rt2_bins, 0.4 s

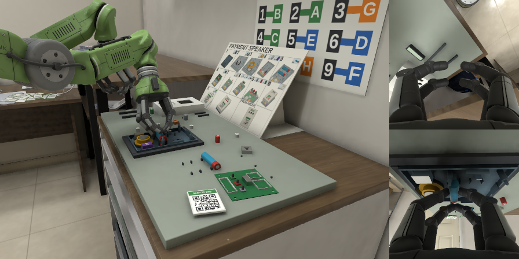R 453 -50 918, 3 -54 -84, 100 6 0, 12, tips 18 -14 146, 18 14 146, -18 7 146, -18 -4 146. L 386 236 966, 13 15 -98, -75 67 0, 20, tips 18 18 131, 18 -18 131, -18 -18 130, -18 18 131. Base. Camera 272 -703 1184, 37 85 -36, 92 -40 1

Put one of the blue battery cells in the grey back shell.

0 128 128 122 128 128 128 228 128 117 133 128 144 135 128 145 136 128 111 137 128 128 128 128 128 128 215 128 128 128 128 128 128 128 128 128 128 128 128 128 128 128
